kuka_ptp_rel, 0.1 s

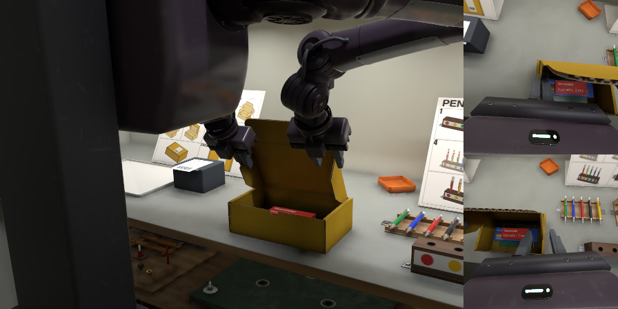R joints 79 46 -103 128 -59 -59 150, 454 -107 995, 67 7 -74, 13 -99 2, 36. L joints 83 39 -113 118 -54 -56 158, 483 116 956, 65 0 -76, 0 -100 0, 2. Torso joints 827. Base. Camera -448 -498 1264, 79 56 -25, 57 -82 -5

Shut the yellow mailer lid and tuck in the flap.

R: PTP_REL {A1 2.21, A2 3.80, A3 -3.87, A4 1.99, A5 9.64, A6 1.26, A7 -11.38}
L: GRIP(0.0)
